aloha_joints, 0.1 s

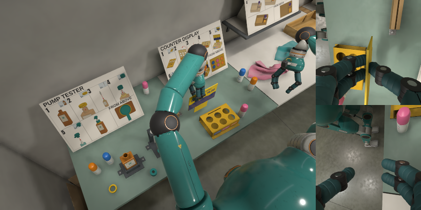R joints 136 114 -97 94 135 -115 17, 342 -430 192, -32 42 -85, 94 10 -31, 38, tips 0 -29 146, 12 27 147, -12 27 147. L joints 149 30 -95 61 129 -97 -120, 509 -50 218, -9 1 -100, 100 -1 -9, 0, tips 0 7 144, 12 -7 146, -12 -7 146. Torso joints 377. Base. Camera 99 324 945, 52 -23 -82, -50 -86 -7
[2.593, 0.525, -1.663, 1.065, 2.259, -1.686, -2.099, 0.00, 0.000, 0.007, 0.144, 0.012, -0.007, 0.146, -0.012, -0.007, 0.146, 2.377, 1.981, -1.696, 1.638, 2.359, -2.000, 0.293, 0.31, 0.000, -0.029, 0.146, 0.012, 0.027, 0.147, -0.012, 0.027, 0.147, 0.377, 0.000, 0.000, 0.000]

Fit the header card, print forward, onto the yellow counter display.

[2.612, 0.422, -1.634, 1.003, 2.274, -1.693, -2.049, 0.00, 0.000, -0.016, 0.130, 0.012, 0.012, 0.136, -0.012, 0.012, 0.136, 2.377, 1.982, -1.696, 1.638, 2.359, -2.000, 0.293, 0.31, 0.000, -0.029, 0.146, 0.012, 0.027, 0.147, -0.012, 0.027, 0.147, 0.377, 0.000, 0.000, 0.000]
